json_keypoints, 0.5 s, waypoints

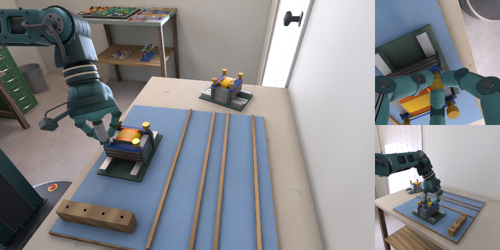R 536 37 101, -9 11 -99, -62 77 14, 11, tips 0 -14 151, 12 7 151, -12 7 151. Base. Camera 839 -286 455, -21 74 -64, 97 25 -3
{"arm": {"points": [546.2, 23.3, 219.8, 545.5, 25.0, 98.8, 526.1, 49.0, 103.3], "thumb": [0.0, -14.0, 151.2], "index": [11.7, 6.7, 150.8], "middle": [-12.2, 7.1, 151.4]}, "base": [0.0, 0.0, 0.000]}

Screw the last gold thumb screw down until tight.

{"arm": {"points": [528.4, 21.9, 220.9, 527.2, 20.7, 99.5, 543.9, 53.4, 104.7], "thumb": [0.0, 10.7, 136.3], "index": [-16.8, -9.5, 128.6], "middle": [18.0, -10.5, 125.8]}, "base": [-0.1, 0.0, 0.000]}
